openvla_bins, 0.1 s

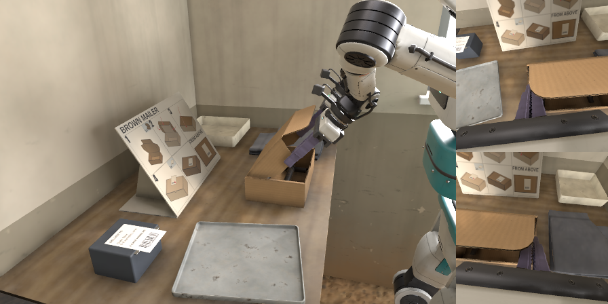R 252 -68 1137, -58 63 51, 37 -35 86, 4. L 174 24 932, -58 64 50, 29 -42 86, 2. Base. Camera 537, -5 -92 -39

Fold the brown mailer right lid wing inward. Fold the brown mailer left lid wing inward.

128 128 128 128 128 128 40 128 128 128 128 128 128 0 128 128 128
